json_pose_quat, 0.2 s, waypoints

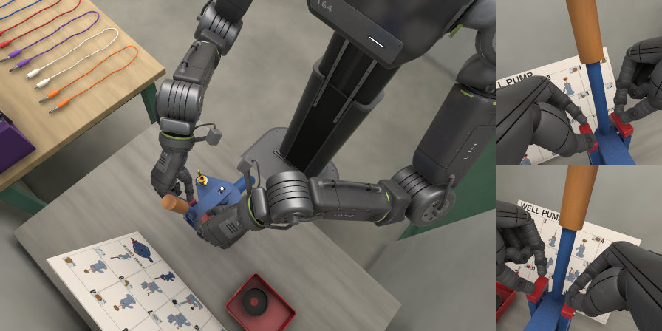R 523 -31 317, 0 50 -87, 100 -1 -1, 0, tips 13 31 105, 14 43 105, 5 36 62, -8 34 56, -18 32 50. L 523 23 318, -1 -50 -87, -100 1 0, 6, tips 13 -25 105, 13 -50 106, 5 -37 62, -8 -34 55, -18 -33 50. Base. Camera 616 144 962, -34 -20 -92, -68 73 9
{"right": {"position": [0.523, -0.031, 0.317], "rotation": [0.183, -0.688, -0.678, -0.181], "gripper": 0.000, "thumb": [0.013, 0.031, 0.105], "index": [0.014, 0.043, 0.105], "middle": [0.005, 0.036, 0.062], "ring": [-0.008, 0.034, 0.056], "little": [-0.018, 0.032, 0.050]}, "left": {"position": [0.523, 0.023, 0.318], "rotation": [0.184, 0.681, -0.686, 0.181], "gripper": 0.006, "thumb": [0.013, -0.025, 0.105], "index": [0.013, -0.050, 0.106], "middle": [0.005, -0.037, 0.062], "ring": [-0.008, -0.034, 0.055], "little": [-0.018, -0.033, 0.050]}, "base": [0.000, 0.000, 0.000]}

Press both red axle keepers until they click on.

{"right": {"rotation": [0.181, -0.685, -0.682, -0.181], "thumb": [0.013, 0.038, 0.103], "index": [0.014, 0.039, 0.104], "middle": [0.005, 0.037, 0.062], "ring": [-0.008, 0.034, 0.055], "little": [-0.018, 0.032, 0.049]}, "left": {"position": [0.523, 0.023, 0.317], "rotation": [0.184, 0.676, -0.690, 0.180], "gripper": 0.000, "thumb": [0.012, -0.033, 0.105], "index": [0.015, -0.043, 0.106], "ring": [-0.008, -0.034, 0.054]}, "base": [0.000, 0.000, -0.001]}
